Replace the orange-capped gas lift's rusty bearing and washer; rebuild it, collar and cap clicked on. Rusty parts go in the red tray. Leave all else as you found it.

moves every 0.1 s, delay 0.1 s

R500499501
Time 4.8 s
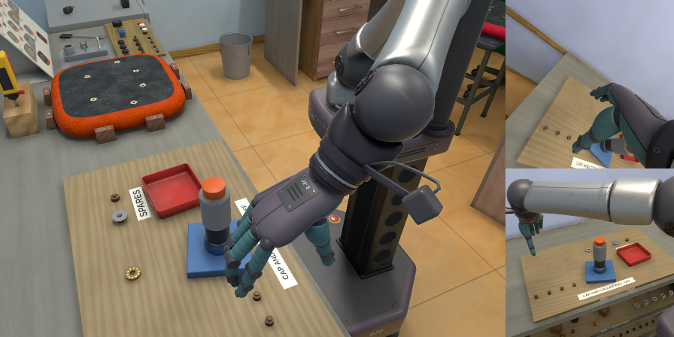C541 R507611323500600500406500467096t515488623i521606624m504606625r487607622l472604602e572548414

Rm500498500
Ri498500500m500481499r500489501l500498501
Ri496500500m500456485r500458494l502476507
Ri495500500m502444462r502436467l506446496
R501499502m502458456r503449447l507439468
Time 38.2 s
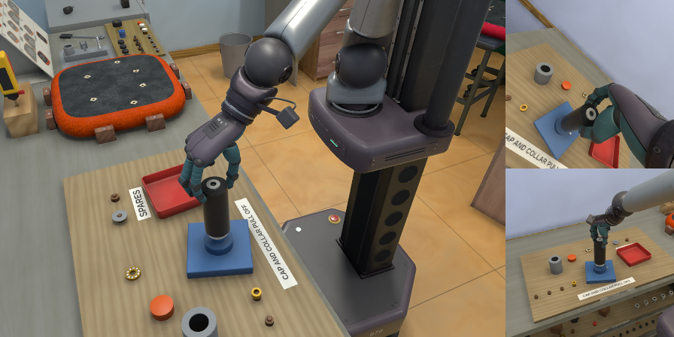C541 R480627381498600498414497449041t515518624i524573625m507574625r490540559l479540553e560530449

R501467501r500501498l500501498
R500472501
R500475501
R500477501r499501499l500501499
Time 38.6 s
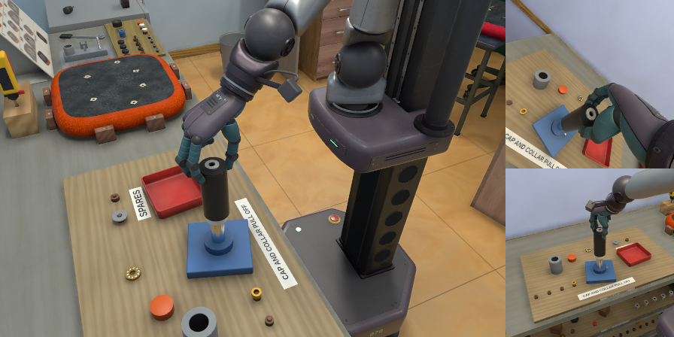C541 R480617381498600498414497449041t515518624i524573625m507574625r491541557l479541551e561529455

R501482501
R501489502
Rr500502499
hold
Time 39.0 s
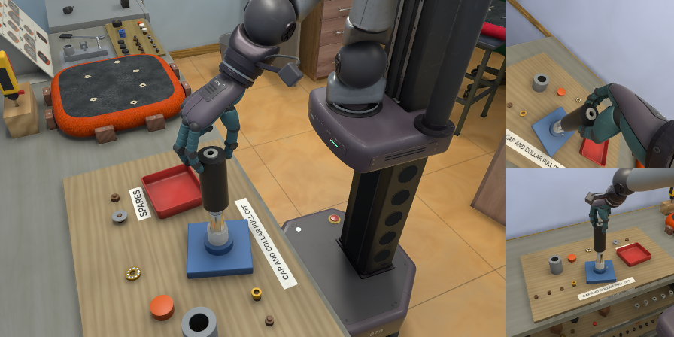C541 R480613381498600498414497449041t515518624i524573625m507574625r490542556l478542551e561528457

hold
hold
hold
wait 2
R501492501
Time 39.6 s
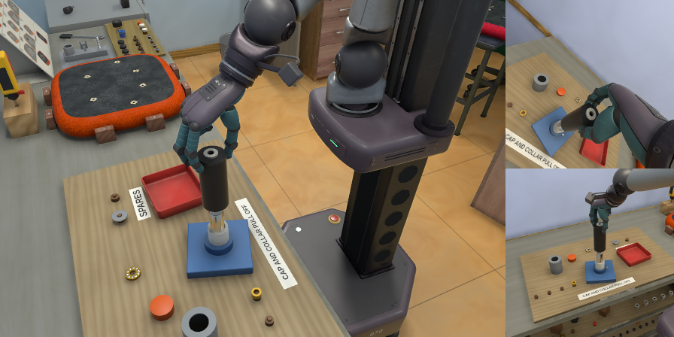C541 R480613381498600498414497449041t515518624i524573625m507574625r490543556l478542551e561528457

R501484501
R501469501
R500460501
R499458495500500500500
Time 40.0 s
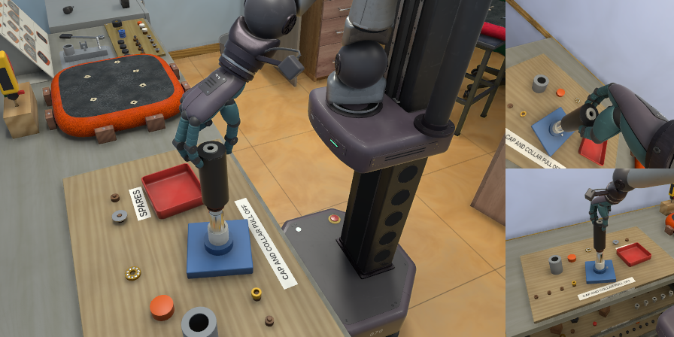C541 R480605381498600498414497449041t515518624i524573625m507574625r490543556l478542551e561528461

R499467488
R497486474e503504471
R495505462500499500500t503523495
R494524455500498500500
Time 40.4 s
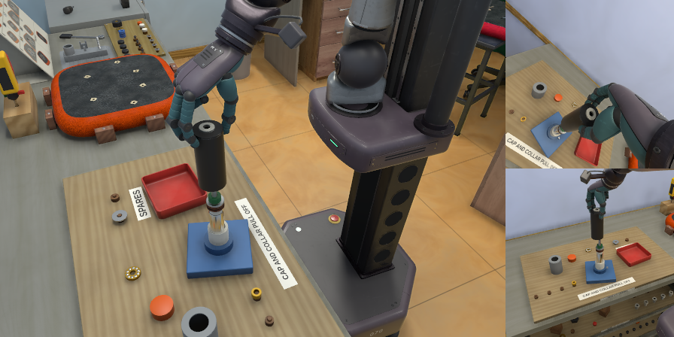C541 R480598375498600498414497449041t515518624i524573625m507574625r490543556l478542551e562529454

R493535453500497500500
R494544458
R494549464499497500500
R496553472
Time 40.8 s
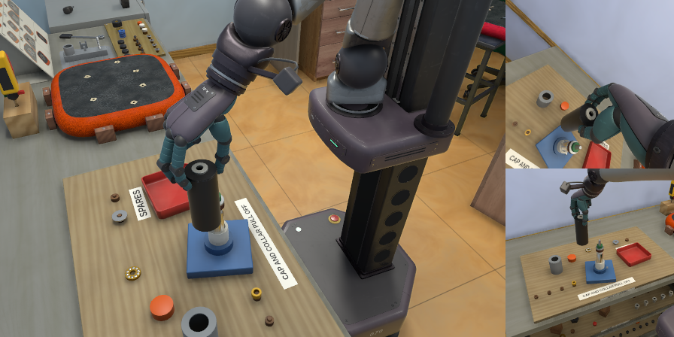C541 R477612358498600499416498446041t516518624i524573625m507574625r490543556l478542551e560534436

R497555479499497500500
R498556485
R499556490
R500553495500499501500
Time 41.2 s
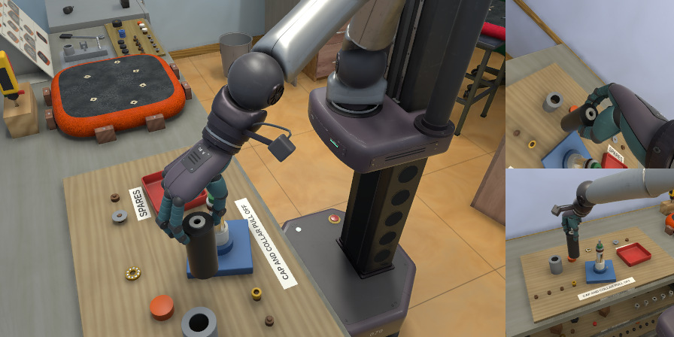C541 R476629352498600499417498444041t516518624i524573625m507574625r490543556l478542551e555540425

R501548498
R501537500
R501527501t501518497i499491499m499491498
R500515502t500506499i500497499m500497499
